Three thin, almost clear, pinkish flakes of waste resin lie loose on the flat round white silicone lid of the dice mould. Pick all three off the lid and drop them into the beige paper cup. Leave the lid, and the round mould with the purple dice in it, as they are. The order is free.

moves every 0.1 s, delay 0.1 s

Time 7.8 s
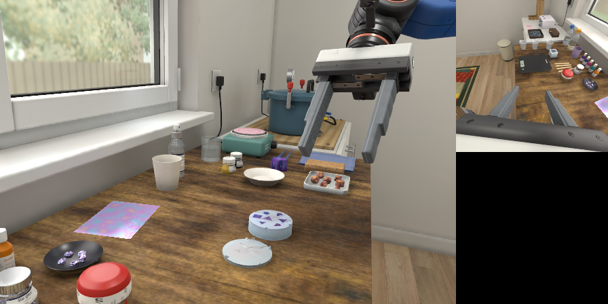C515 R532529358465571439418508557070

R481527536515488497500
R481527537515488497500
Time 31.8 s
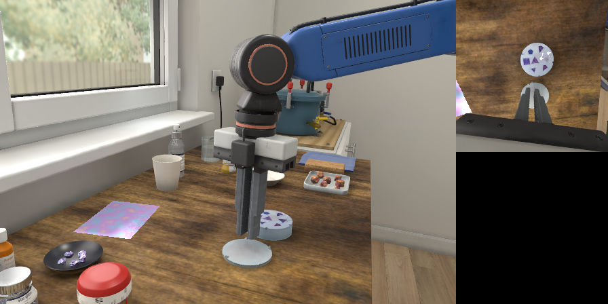C515 R509572385499600499583500444011

R501493500
R499485502
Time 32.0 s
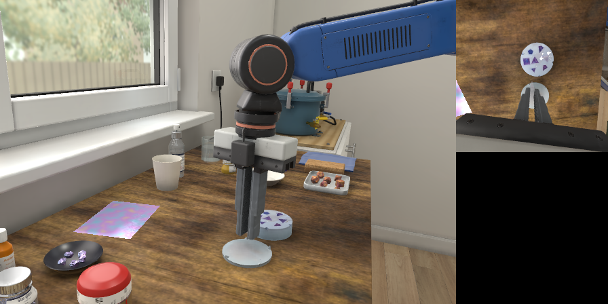C515 R509571385499600499583500444011

R493478511501500502500
R486475522501500505500
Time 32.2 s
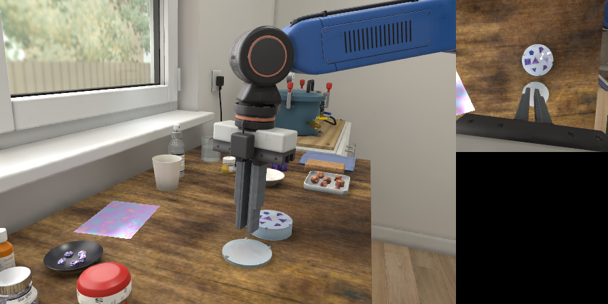C515 R509568386498600499583501444011

R478477532501500508500
R473483538502500509500
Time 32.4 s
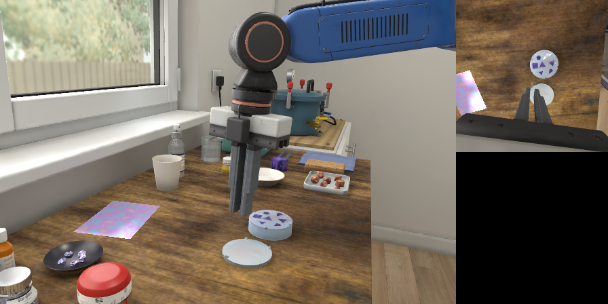C515 R505562392494600500583505444011

R471487541502501510500
R471489542502501511500
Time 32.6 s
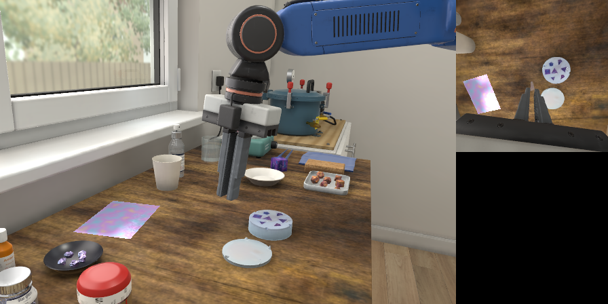C515 R498559400488599501582511444011

R470489542503500511500
R470489542503500511500
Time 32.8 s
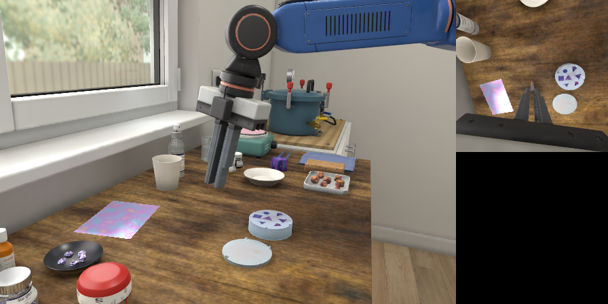C515 R492557410480598502580518443011

R470490543502500511500
R470490543502500511500
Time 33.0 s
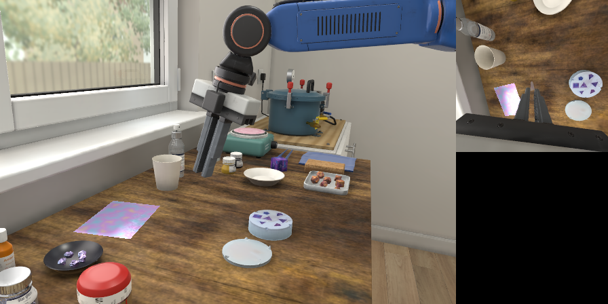C515 R485555419473596504579525444011

R469491542503500511500
R470491542503500511500
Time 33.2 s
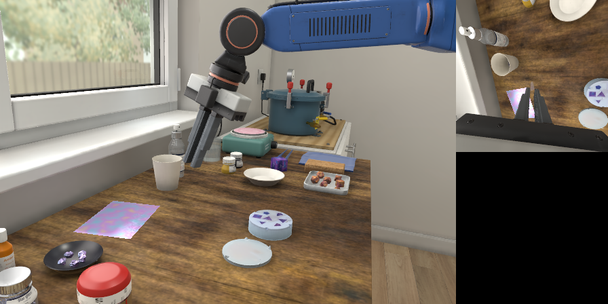C515 R479553429466594505577531444011

R470494543502500511500
R470498542502500510500
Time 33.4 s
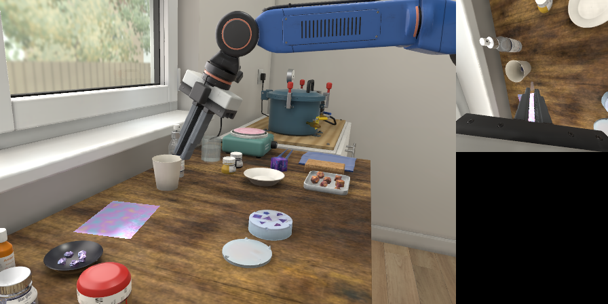C515 R472552438459591507575538445011

R475509535
R482519526501500503500
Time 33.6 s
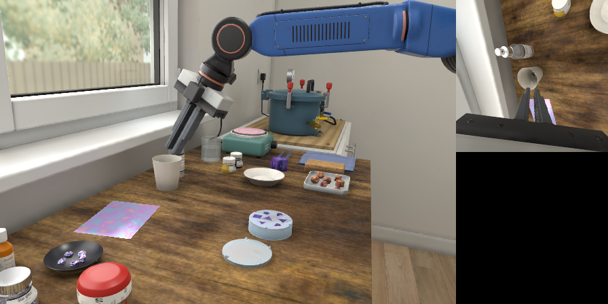C515 R466552447453588507572543446011

R490520514
R497514505
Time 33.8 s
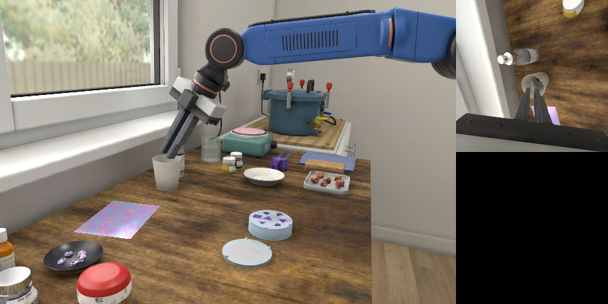C515 R462558452453588508572544446011

R500506500
hold
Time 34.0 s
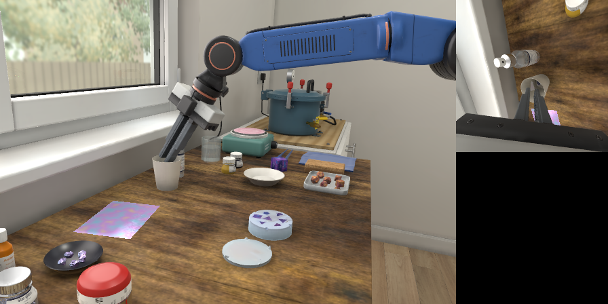C515 R462560453452587508572544446011

hold
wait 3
R501498498
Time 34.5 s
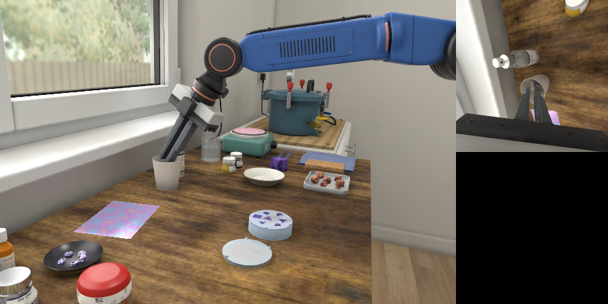C515 R462560453452587508572544446011

hold
hold
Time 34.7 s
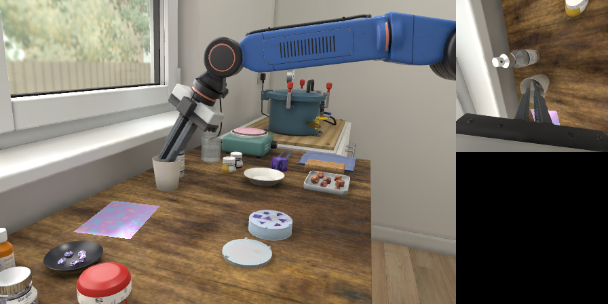C515 R462560453452587508572544446011

hold
R501499500500500500506
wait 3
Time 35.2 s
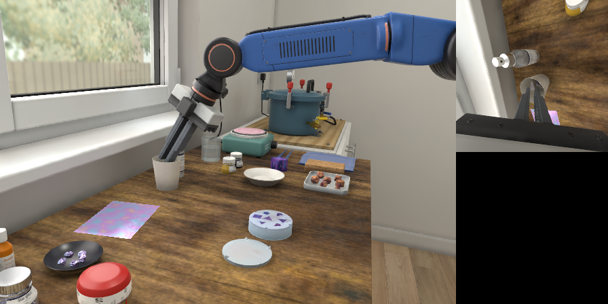C515 R462560453452587508572544446011

hold
hold
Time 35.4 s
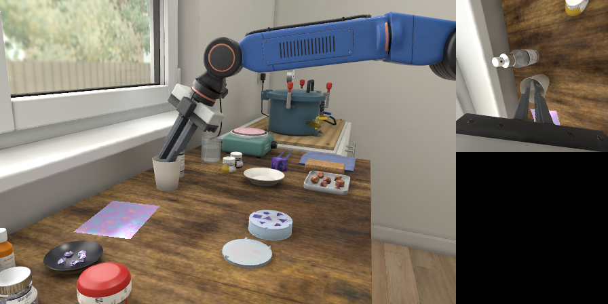C515 R462560453452587508572544446017

hold
hold
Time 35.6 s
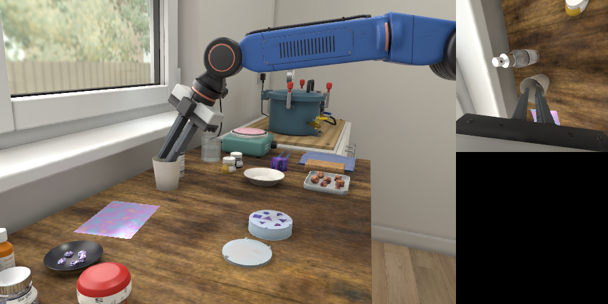C515 R462560453452587508572544446017

hold
hold
R502498500
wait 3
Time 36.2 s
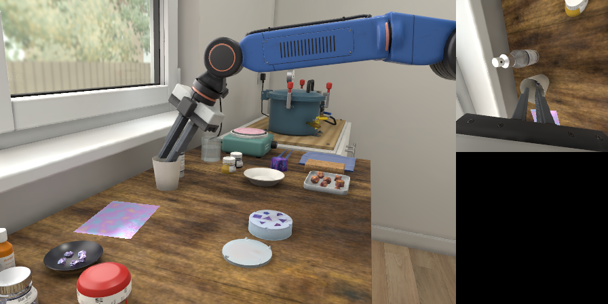C515 R462560453452587508572544446017

R502494499
R504487499
R507477499
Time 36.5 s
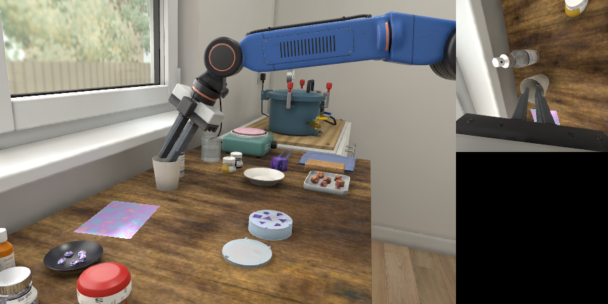C515 R462560453452587508572544446017

R510468499500500500540
R516461498500500500540
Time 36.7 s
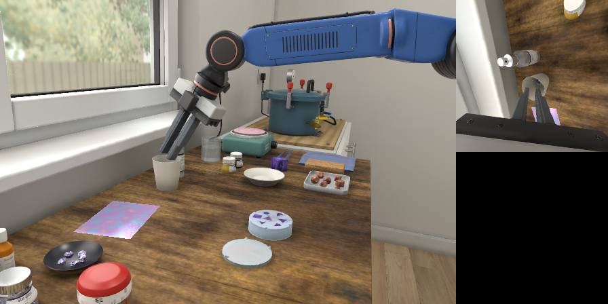C515 R463556453452587508572544446017

R521458497500500500540
R523462496500500500540
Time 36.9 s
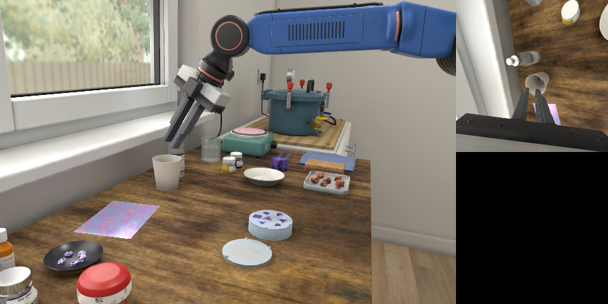C515 R466547452452587508572544446029

R521469497500500500513
R516479498
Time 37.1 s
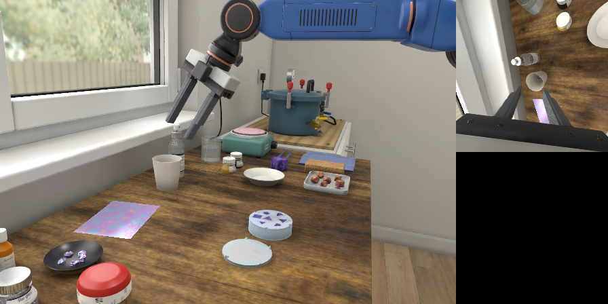C515 R471539451452587508571544446057

R511486498
hold
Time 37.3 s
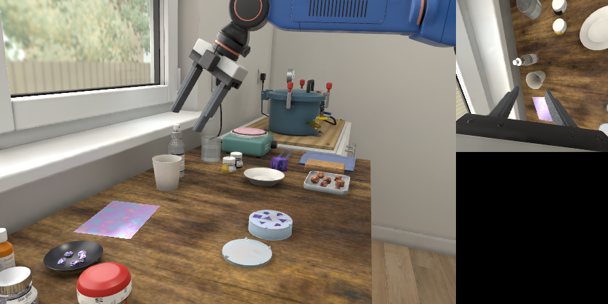C515 R474534451452587508571544446070

R502497499
hold
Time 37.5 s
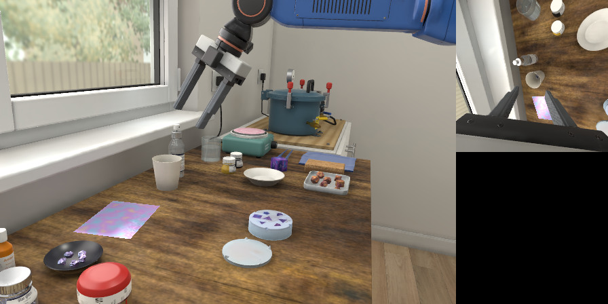C515 R476533451452587508572544446070

hold
hold
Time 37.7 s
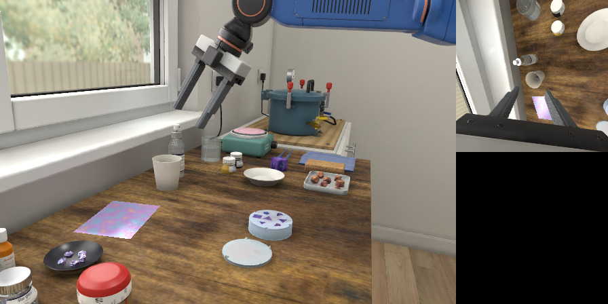C515 R475533451452588508572544446070

hold
hold
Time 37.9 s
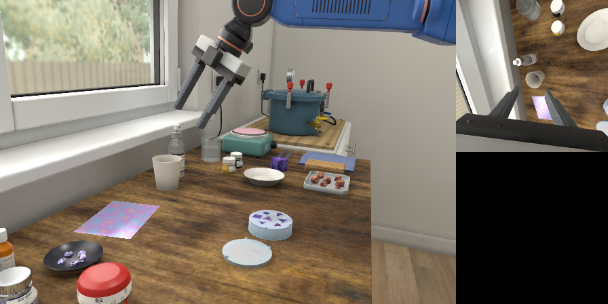C515 R475533451452588508572544446070

R502498500
hold
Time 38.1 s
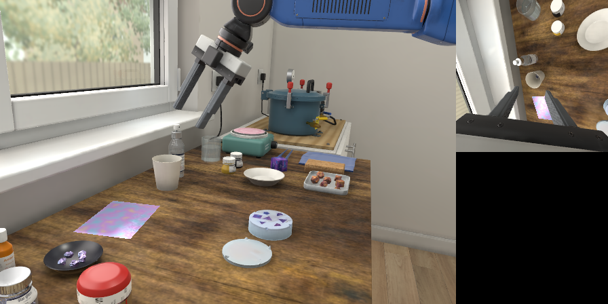C515 R475533451452588508572544446070

hold
hold
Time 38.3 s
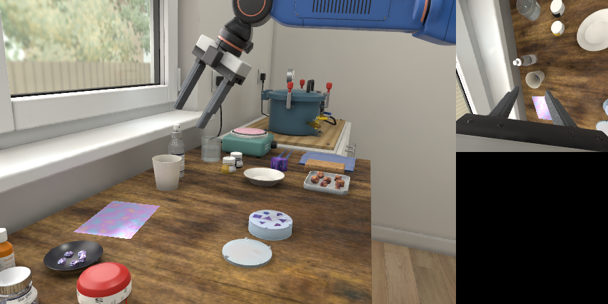C515 R476533451452588508572544446070

done
